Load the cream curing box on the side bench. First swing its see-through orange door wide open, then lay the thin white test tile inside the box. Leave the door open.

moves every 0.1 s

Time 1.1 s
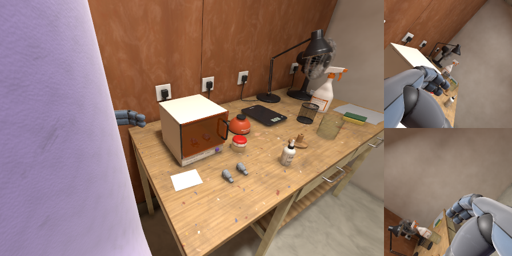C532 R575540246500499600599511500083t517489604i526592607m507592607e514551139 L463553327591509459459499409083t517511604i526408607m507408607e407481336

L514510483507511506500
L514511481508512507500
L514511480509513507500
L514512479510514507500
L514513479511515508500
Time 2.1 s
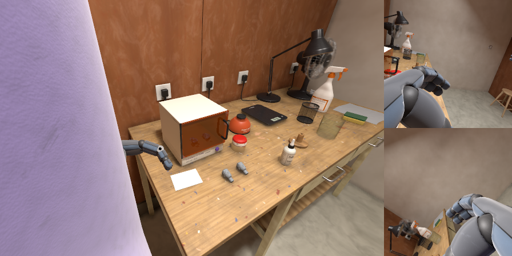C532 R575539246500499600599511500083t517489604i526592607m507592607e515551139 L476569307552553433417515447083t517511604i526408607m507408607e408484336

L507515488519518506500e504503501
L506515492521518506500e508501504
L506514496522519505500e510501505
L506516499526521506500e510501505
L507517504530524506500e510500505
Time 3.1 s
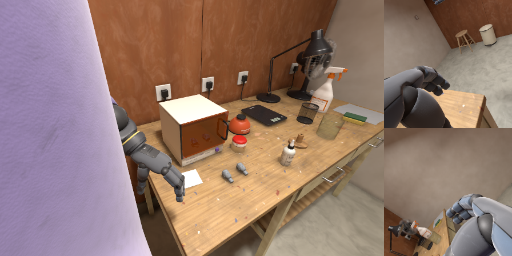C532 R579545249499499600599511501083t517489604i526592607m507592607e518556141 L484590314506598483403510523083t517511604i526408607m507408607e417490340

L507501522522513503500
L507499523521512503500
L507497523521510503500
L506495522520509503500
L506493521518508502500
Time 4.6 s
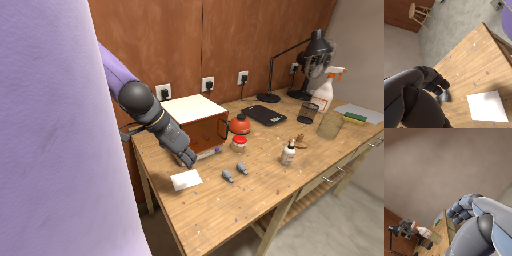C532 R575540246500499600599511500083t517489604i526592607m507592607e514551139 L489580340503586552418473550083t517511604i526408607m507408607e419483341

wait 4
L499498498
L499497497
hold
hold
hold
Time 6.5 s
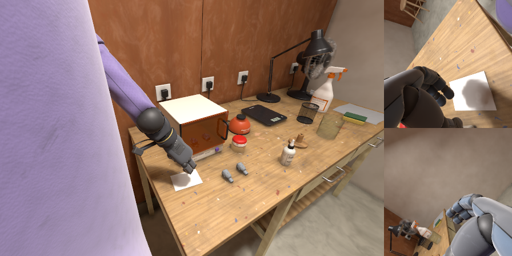C532 R575540246500499600599511500083t517489604i526592607m507592607e514551139 L491601351499584554418469548033t517481605i526432606m507432606e432493343

L500520507i500494501m500494501
L499517504
L499511503
L500506501
L500502500
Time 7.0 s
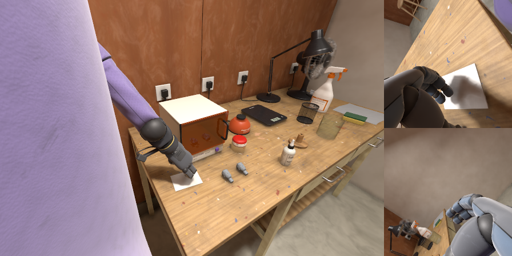C532 R575540246500499600599511500083t517489604i526592607m507592607e514551139 L491609353499584554418468548049t517492606i526427607m507427607e435499341

hold
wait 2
L500499499
L500500499
L500502499
L500504499
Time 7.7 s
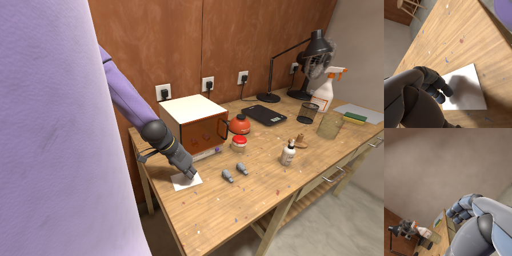C532 R575540246500499600599511500083t517489604i526592607m507592607e514551139 L491610354499584554418468548049t517492606i526427607m507427607e435500341

L499504499
L499504499
L499498499
hold
Li500499500
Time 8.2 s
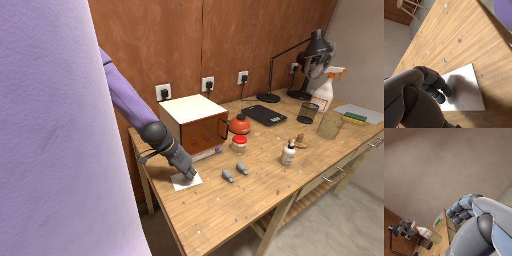C532 R575540246500499600599511500083t517489604i526592607m507592607e514551139 L491611354499584554418468548049t517492606i526427607m507427607e435501341

L500499499
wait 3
L498499498
L495500497
L490500494i500499500
L486500491
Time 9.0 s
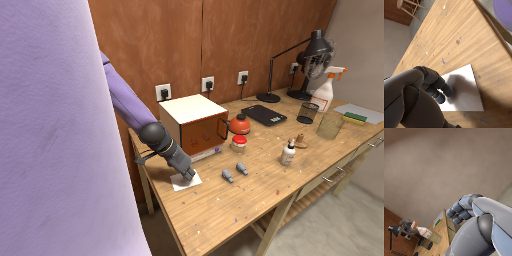C532 R575540246500499600599511500083t517489604i526592607m507592607e514551139 L490611353499584554418469548049t517492606i526428607m507428607e433502340

L482500489
L479500488
L478500487
L478500487
L480500488
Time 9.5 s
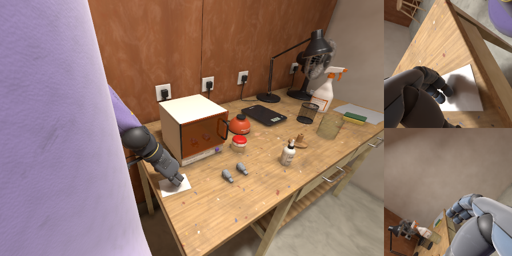C532 R575540246500499600599511500083t517489604i526592607m507592607e514551139 L480611348499584554418469547049t517492606i526427607m507427607e425501339

L482500489
L486500491
L490500494i500498500
hold
L497500498500501501500
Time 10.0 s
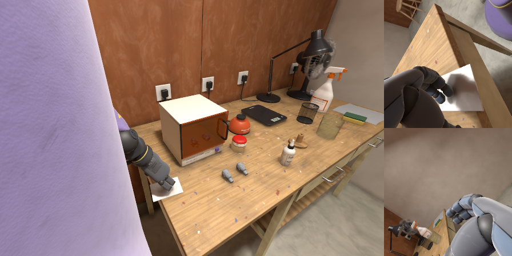C532 R575540246500499600599511500083t517489604i526592607m507592607e514551139 L473611344499584554418469547050t517492606i526427606m507427606e420500338

hold
hold
L499497498t500499499i500503500m500504500
L499494498t500490499i500505500m500505500
L500490499i500505500m500505500
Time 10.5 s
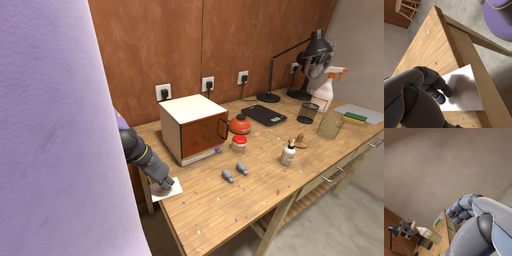C532 R575540246500499600599511500083t517489604i526592607m507592607e514551139 L473610343499584554418468548044t517490606i526430607m507430607e420499338

L500488499t500496500i500505500m500505500
L505489500501498499500t500497500i500505500m500505500
L511491501501496498500t500499500i500502500m500501500
L521488504501494496500t501487498i500509498m500505499
L531484506501492494500t500496499i500504499m500502499
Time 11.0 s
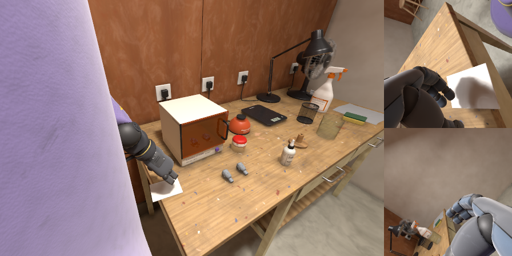C532 R575540246500499600599511500083t517489604i526592607m507592607e514551139 L476605344498584554416469544032t517483605i526435607m507435607e420497339

L538480508502489493500t500488497i500511497m500506499
L543476510502487492500t499506501i500499501m500499501
L544474511502486492500
L543473512501486492500i500496501m500496501
L542472514501486492500
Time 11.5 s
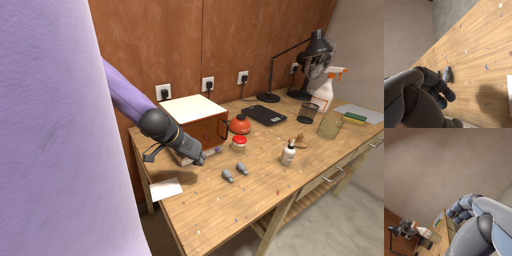C532 R575540246500499600599511500083t517489604i526592607m507592607e514551139 L500593351497583556404482521028t517482605i526438606m507438606e427499340

L542471515501486492500e521502504
L541471516501486493500e524501504
L541470515501486494500
L541469515501486494500
L540469515501487495500
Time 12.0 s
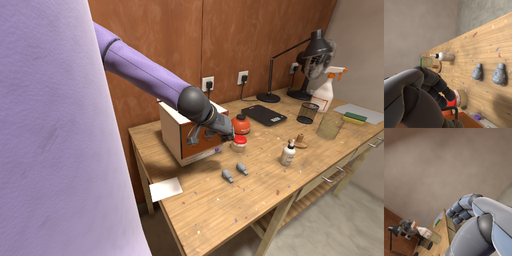C532 R575540246500499600599511500083t517489604i526592607m507592607e514551139 L523578359492583556400495494030t517483605i526437606m507437606e439500342

L535472513500488496500
L530476511500490497500
L521482507501493497500
L513488504501496498500
L505494501
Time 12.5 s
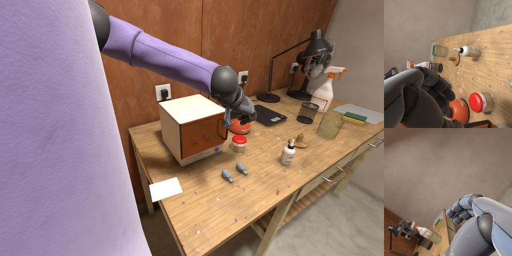C532 R575540246500499600599511500083t517489604i526592607m507592607e514551139 L537567365488583554402500478030t517483605i526437606m507437606e450501341

hold
L500498499
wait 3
L498502501500499500500t500497500i500502500m500501500
L498506504t501491499i500505499m500503500
L498512507t500496500i500502500m500501500
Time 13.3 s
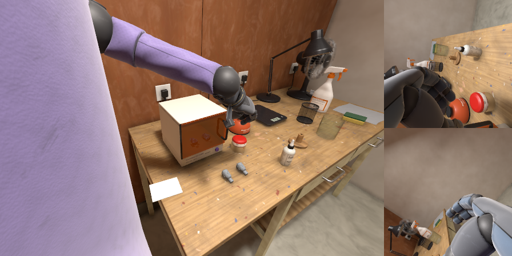C532 R575540246500499600599511500083t517489604i526592607m507592607e514551139 L537568366487583554403500477025t517480605i526439606m507439606e451501341

L498517509t500501500
L498520511m500499500
L497520512e508506497
L496517511
L497513510
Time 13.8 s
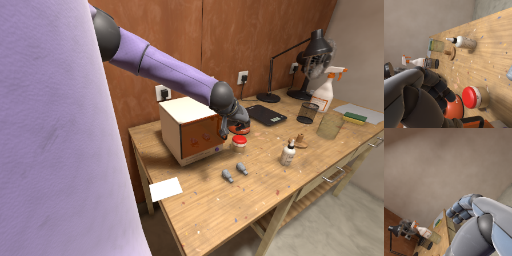C532 R575540246500499600599511500083t517489604i526592607m507592607e514551139 L536579372487583554403500477026t517480605i526439606m507439606e453505339

L496512508500499500500
L496509508
L497507507
L498506505
L498505504
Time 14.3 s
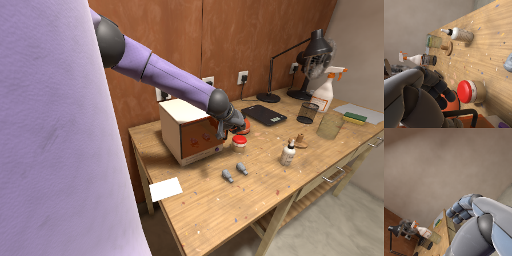C532 R575540246500499600599511500083t517489604i526592607m507592607e514551139 L535584376487583554403500476026t517481605i526439606m507439606e455507338

L499502502
L499500500
hold
hold
hold
Lt500495500i500505500m500505500
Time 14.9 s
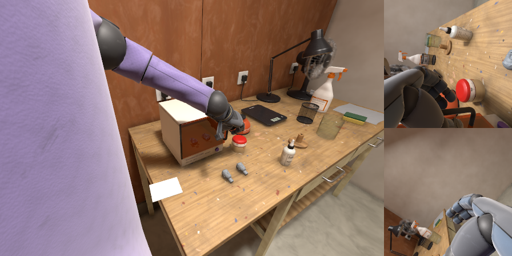C532 R575540246500499600599511500083t517489604i526592607m507592607e514551139 L535586378487583554403500476026t517480605i526439606m507439606e455508338

hold
Li500505500m500505500
Lt500496500i500505500m500505500
Li500505500m500505500
Lt500497500i500505500m500505500
